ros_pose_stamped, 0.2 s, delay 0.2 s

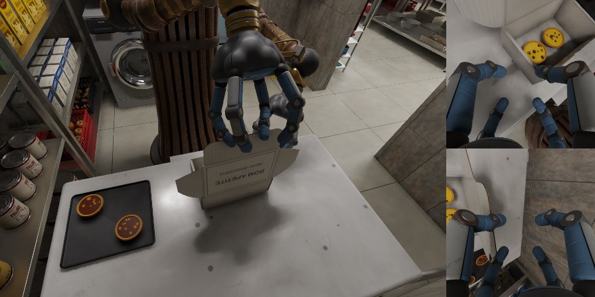R 763 46 302, 65 1 -76, 58 -65 49, 80, tips 0 -50 179, 50 0 179, 0 50 179, -50 1 179. L 606 184 60, 45 -46 -76, 10 -83 56, 79, tips 0 50 179, 49 0 178, 0 -49 178, -49 0 178. Base. Camera 1018 -98 595, -62 20 -76, 25 97 4
right_pose: {position: {x: 0.7634, y: 0.0455, z: 0.3017}, orientation: {x: 0.851, y: 0.395, z: 0.317, w: 0.139}}
right_gripper: {position: 0.0803}
right_thumb: {thumb_x: 0.0000, thumb_y: -0.0497, thumb_z: 0.1787}
right_index: {index_x: 0.0498, index_y: 0.0000, index_z: 0.1789}
right_middle: {middle_x: -0.0003, middle_y: 0.0502, middle_z: 0.1791}
right_ring: {ring_x: -0.0499, ring_y: 0.0005, ring_z: 0.1786}
left_pose: {position: {x: 0.6064, y: 0.1838, z: 0.0603}, orientation: {x: 0.932, y: 0.115, z: 0.208, w: 0.272}}
left_gripper: {position: 0.0791}
left_thumb: {thumb_x: 0.0000, thumb_y: 0.0496, thumb_z: 0.1785}
left_index: {index_x: 0.0491, index_y: 0.0000, index_z: 0.1785}
left_middle: {middle_x: 0.0000, middle_y: -0.0491, middle_z: 0.1785}
left_ring: {ring_x: -0.0491, ring_y: 0.0000, ring_z: 0.1785}
base: {forward: 0.0000, left: 0.0000, turn_left: 0.000}

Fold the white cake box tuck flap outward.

right_pose: {position: {x: 0.7297, y: 0.0437, z: 0.2987}, orientation: {x: 0.822, y: 0.383, z: 0.387, w: 0.166}}
right_gripper: {position: 0.0804}
right_thumb: {thumb_x: 0.0000, thumb_y: -0.0494, thumb_z: 0.1787}
right_index: {index_x: 0.0499, index_y: 0.0001, index_z: 0.1788}
right_ring: {ring_x: -0.0501, ring_y: 0.0004, ring_z: 0.1787}
left_pose: {position: {x: 0.6074, y: 0.1839, z: 0.0594}, orientation: {x: 0.933, y: 0.115, z: 0.208, w: 0.271}}
left_gripper: {position: 0.0798}
left_thumb: {thumb_x: 0.0000, thumb_y: 0.0494, thumb_z: 0.1785}
left_index: {index_x: 0.0498, index_y: 0.0000, index_z: 0.1779}
left_middle: {middle_x: 0.0000, middle_y: -0.0498, middle_z: 0.1779}
left_ring: {ring_x: -0.0498, ring_y: 0.0000, ring_z: 0.1779}
base: {forward: 0.0000, left: -0.0001, turn_left: 0.000}
